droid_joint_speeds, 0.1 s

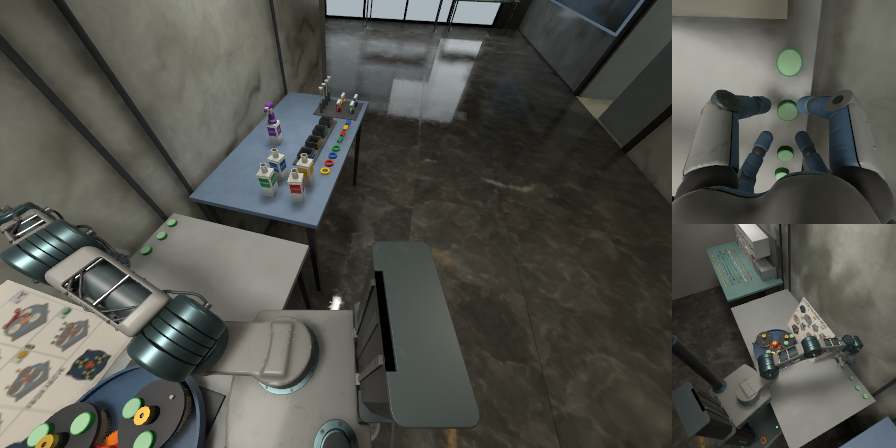R joints 2 26 60 51 0 69 32, 690 -254 57, 0 0 -100, 50 -87 0, 54, tips 0 -36 157, 36 0 157, 0 36 157, -36 0 157. Torso joints 579. Base. Head -90 52. Camera -60 88 744, 0 -62 -79, -100 0 0

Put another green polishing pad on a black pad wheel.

[0.06, -0.09, 0.21, -0.09, 0.01, -0.12, 0.01, 0.70, 0.000, 0.019, -0.006, -0.017, 0.000, -0.006, 0.000, -0.020, -0.006, 0.016, 0.000, -0.006, 0.001, 0.000, 0.000, 0.00, 0.00, 0.00]
